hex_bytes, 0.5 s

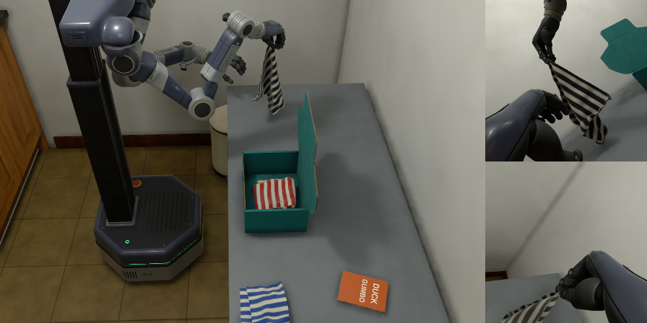R 101 916 1565, 24 94 25, 65 -34 68, 0, tips 12 47 124, 23 49 125, 3 52 127, -12 49 120, -27 49 110. L -33 1105 1649, 69 63 -36, -56 78 29, 59, tips 15 -10 124, 21 -84 125, 4 -84 125, -13 -84 122, -28 -86 109. Base. Camera 2044, 0 69 72, 100 0 0

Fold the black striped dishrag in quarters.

7FD7FC7FE800800800FF8800800800800800800800800800800800800800800800B0E799976ABA5CB69C5DE7FF80C8008007F18007FF7F38007FF7E87FE7FF7F3800800800800
